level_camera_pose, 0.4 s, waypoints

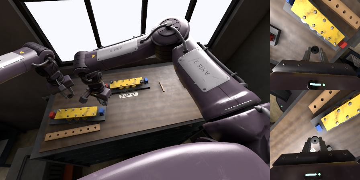R -175 527 322, 1 100 0, -93 1 37, 26. L -386 528 370, 0 100 0, -79 0 -62, 28. Base. Camera 661, 0 79 61, 100 0 0
R456632330501600500407501537026 L403632343500600500421500438028 B500500500

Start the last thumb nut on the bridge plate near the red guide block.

R457632330500600500407500537000 L404632343500600500421500438000 B497517565
